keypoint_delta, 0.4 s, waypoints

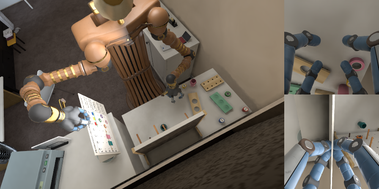R -473 790 209, 19 98 10, 93 -15 -33, 3, tips 0 -11 178, 12 0 179, 0 12 179, -11 0 178. L 98 1294 542, 13 98 -14, -96 16 25, 67, tips 0 43 179, 43 0 179, 0 -43 179, -43 0 179. Base. Camera 2141, -15 90 41, 99 17 0

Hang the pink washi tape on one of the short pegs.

R500499500504499499496501502t499516490i482489489m490481488r520505487 L559527588462490532475518538t500501500i500500500m500499500r499500500 B500500500
